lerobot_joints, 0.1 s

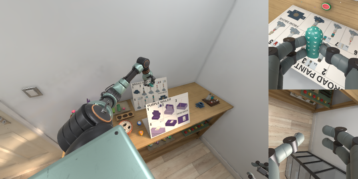R joints 16 1 110 17 -89 0, 597 -172 248, 58 29 -77, 80 0 60, 29, tips 0 -24 146, 12 23 146, -12 22 146. L joints 34 49 84 51 -97 -6, 588 521 329, 39 -4 -92, -92 3 -39, 17, tips 0 17 144, 12 -18 147, -12 -17 146. Torso joints 867. Base. Head 55 39. Camera 103 72 790, 44 64 -63, 82 -57 0
{"right_j1.pos": 15.8, "right_j2.pos": 0.7, "right_j3.pos": 110.3, "right_j4.pos": 17.3, "right_j5.pos": -89.0, "right_j6.pos": 0.2, "right_grip.pos": 23, "right_thumb_x.pos": 0.0, "right_thumb_y.pos": -23.8, "right_thumb_z.pos": 145.7, "right_index_x.pos": 11.5, "right_index_y.pos": 22.7, "right_index_z.pos": 146.3, "right_middle_x.pos": -11.5, "right_middle_y.pos": 22.3, "right_middle_z.pos": 146.4, "left_j1.pos": 33.9, "left_j2.pos": 49.0, "left_j3.pos": 83.5, "left_j4.pos": 50.5, "left_j5.pos": -96.7, "left_j6.pos": -6.2, "left_grip.pos": 14, "left_thumb_x.pos": 0.0, "left_thumb_y.pos": 16.8, "left_thumb_z.pos": 144.2, "left_index_x.pos": 11.5, "left_index_y.pos": -17.6, "left_index_z.pos": 146.5, "left_middle_x.pos": -11.5, "left_middle_y.pos": -17.0, "left_middle_z.pos": 146.5, "t1.pos": 866.9, "forward.pos": 0.0, "left.pos": 0.0, "turn_left.pos": 0.0, "pan.pos": 55.1, "tilt.pos": 38.8}

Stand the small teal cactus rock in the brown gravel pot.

{"right_j1.pos": 15.4, "right_j2.pos": 0.5, "right_j3.pos": 110.1, "right_j4.pos": 17.2, "right_j5.pos": -88.4, "right_j6.pos": -0.1, "right_grip.pos": 23, "right_thumb_x.pos": 0.0, "right_thumb_y.pos": -24.1, "right_thumb_z.pos": 145.9, "right_index_x.pos": 11.5, "right_index_y.pos": 23.1, "right_index_z.pos": 146.7, "right_middle_x.pos": -11.5, "right_middle_y.pos": 22.1, "right_middle_z.pos": 146.7, "left_j1.pos": 33.6, "left_j2.pos": 48.9, "left_j3.pos": 83.5, "left_j4.pos": 50.4, "left_j5.pos": -96.4, "left_j6.pos": -6.2, "left_grip.pos": 2, "left_thumb_x.pos": 0.0, "left_thumb_y.pos": -7.6, "left_thumb_z.pos": 132.9, "left_index_x.pos": 11.5, "left_index_y.pos": 5.8, "left_index_z.pos": 135.8, "left_middle_x.pos": -11.5, "left_middle_y.pos": 7.1, "left_middle_z.pos": 135.2, "t1.pos": 892.2, "forward.pos": 0.0, "left.pos": 0.0, "turn_left.pos": 0.0, "pan.pos": 55.1, "tilt.pos": 38.8}
